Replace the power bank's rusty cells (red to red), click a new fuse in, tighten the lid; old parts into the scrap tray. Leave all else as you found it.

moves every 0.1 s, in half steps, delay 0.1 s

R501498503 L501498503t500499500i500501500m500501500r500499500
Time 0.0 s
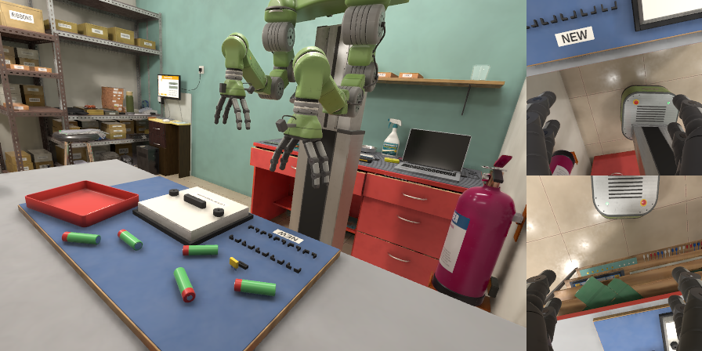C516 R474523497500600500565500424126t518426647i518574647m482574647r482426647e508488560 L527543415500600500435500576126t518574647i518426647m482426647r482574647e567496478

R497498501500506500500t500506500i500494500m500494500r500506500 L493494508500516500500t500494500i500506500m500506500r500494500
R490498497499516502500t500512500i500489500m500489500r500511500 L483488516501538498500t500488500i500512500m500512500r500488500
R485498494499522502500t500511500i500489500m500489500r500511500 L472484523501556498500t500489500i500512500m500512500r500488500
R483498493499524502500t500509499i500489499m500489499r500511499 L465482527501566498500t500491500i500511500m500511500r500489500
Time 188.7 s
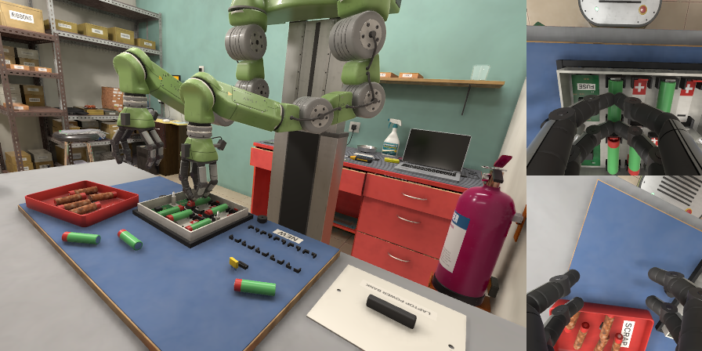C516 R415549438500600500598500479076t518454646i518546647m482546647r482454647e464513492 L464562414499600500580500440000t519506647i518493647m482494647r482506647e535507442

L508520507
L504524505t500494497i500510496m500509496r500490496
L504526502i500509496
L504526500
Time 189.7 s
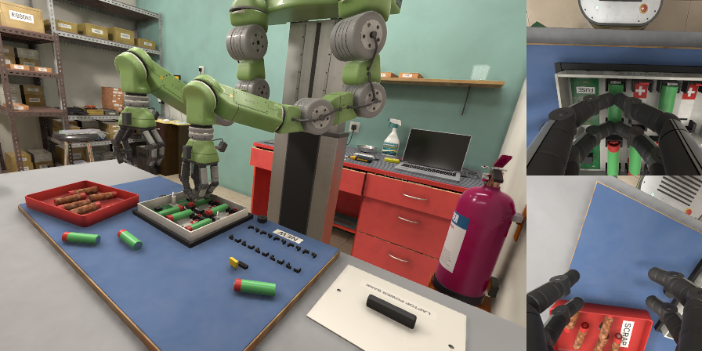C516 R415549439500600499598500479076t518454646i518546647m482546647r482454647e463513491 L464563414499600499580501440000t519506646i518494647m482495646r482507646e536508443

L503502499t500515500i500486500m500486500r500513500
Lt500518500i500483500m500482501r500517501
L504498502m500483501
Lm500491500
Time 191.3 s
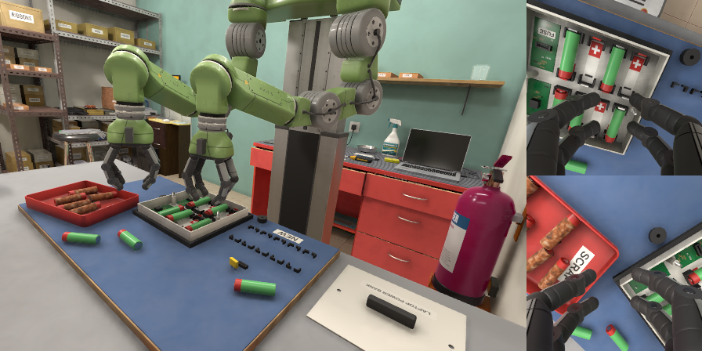C516 R429553398499600500592501539037t518474646i518527647m482527647r482473646e462506469 L476554391500600501595501469032t519524646i518476647m482476646r482524647e538503437

R537506402496458503500t500502499i500496499m500496499r500504499 L547498412498462499500
R536506404495456502500t500507499i500490498m500490498r500510498 L547498412498462499500
R535508410496458500500t500502500i500497500m500497500r500503500 L547500414498464499500
R532510420496464500500t500506499i500491498m500491498r500509498 L547498414498464499500
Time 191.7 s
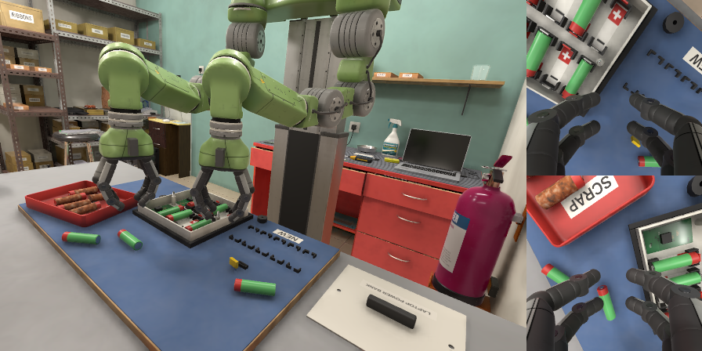C516 R437555377499600498575502566023t518480645i518519645m482518645r482482645e462499453 L486554371500600500600500496032t519524646i518476647m482476646r482524647e538501429

R523518440496474500500t500495501i500506502m500507502r500493502 L547498412498460499500
R515524465497484501500 L544498419497460501500
R505516487497492501500 L526498452497474501500
R501504498 L509496487
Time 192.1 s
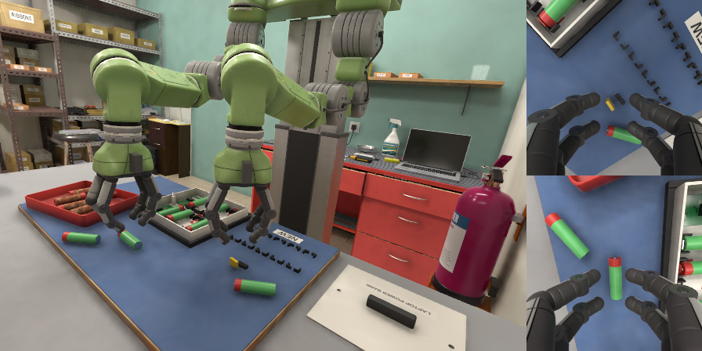C516 R441559366499600498564502577026t518478646i518520646m482520646r482480646e462490442 L495554355500600501598500522032t519524646i518476647m482476646r482524647e538499419

Ri500502500
hold
L498500504500500500500
L499500502
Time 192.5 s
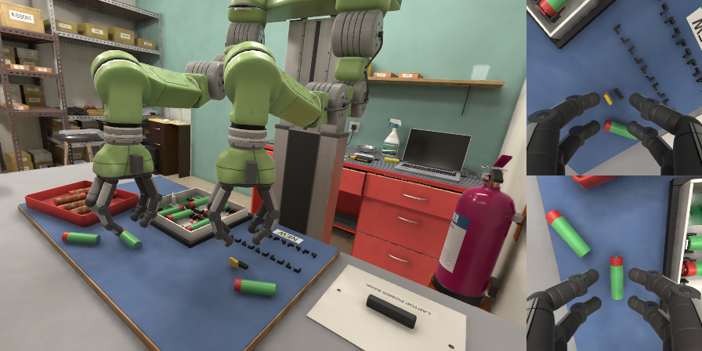C516 R441559365499600497563503578032t518476646i518524647m482524647r482476647e463490442 L496554353500600500597500526032t519524646i518476647m482476646r482524647e538498418

hold
R498500504
hold
hold
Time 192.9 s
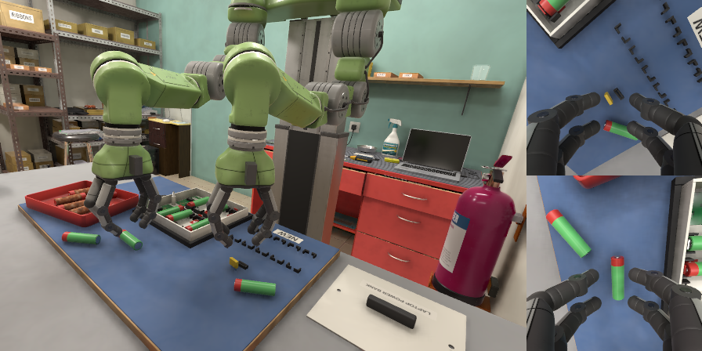C516 R441560365499600497563503578032t518476646i518524647m482524647r482476647e462490442 L496554353500600500597500526032t519524646i518476647m482476646r482524647e538498417

hold
R505502507503500499500 L508498486500478500500
R507508508 L516500470500456500500
R506518506503498499500 L514498474500458500500e498494478
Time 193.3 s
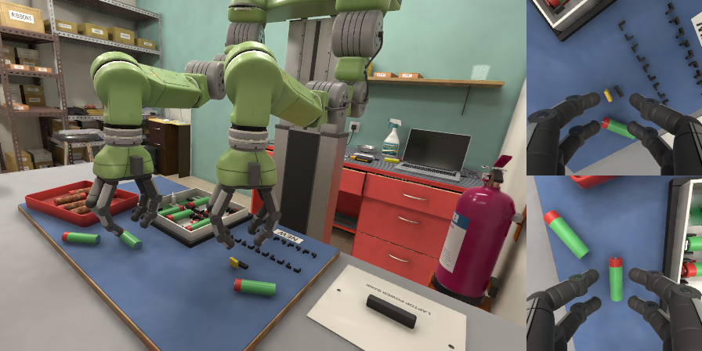C516 R442560366500600498563502578032t518476646i518524647m482524647r482476647e462490441 L497554350500600500593500536032t519524646i518476647m482476646r482524647e538498417

R503526504 L510498485500468500500e499498486
R501526503e498502495 L507498490498472499500e499498490
R500522504e497492494 L506496489498472499500e499494490
R502516505e497492496 L507498492500470500500
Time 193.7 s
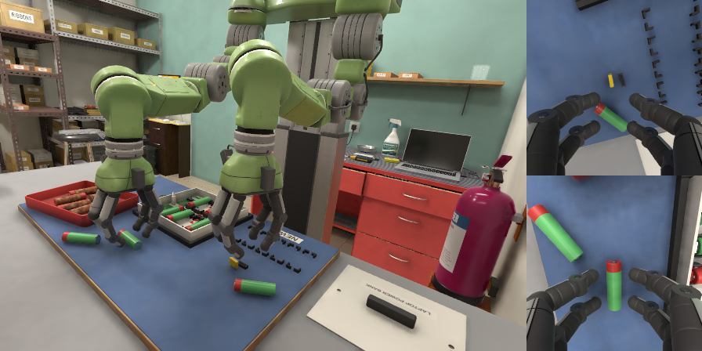C516 R442566366500600499562501578032t518476646i518524647m482524647r482476647e462492441 L499554346500600500581500558032t519524646i518476647m482476646r482524647e538497413

R500510504e497494496 L507498492500470500500
Re496496498 L505498496500482500500
hold
hold
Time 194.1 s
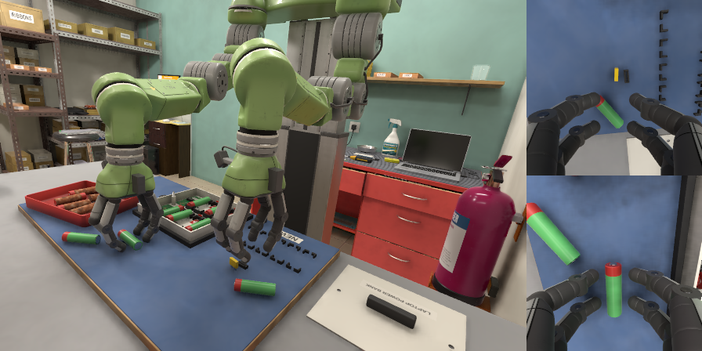C516 R442568366500600499562501578033t518476646i518524646m482524647r482476647e462491440 L500554345500600501570499571032t519524646i518476647m482476646r482524647e538495412

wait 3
R502498505i500499500 L498498504
hold
R502498505
hold
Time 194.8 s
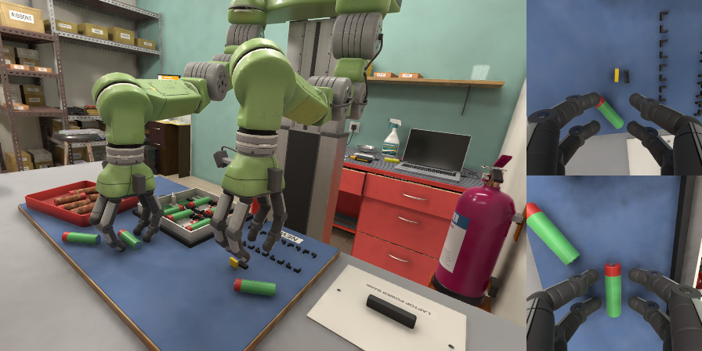C516 R442568366500600499562501578032t518476646i518524646m482524647r482476647e462491440 L500554345500600501570499571032t519524646i518476647m482476646r482524647e538495412

hold
Rt500502500i500498500m500497500r500503500 L502498496498484499500
Rt500507500i500492500m500492500r500508500 L505498491498470499500
Rt500511500i500489500m500488500r500512500 L507498492499464502500
Rt500511500i500489500m500489500r500511500 L507498492499466502500
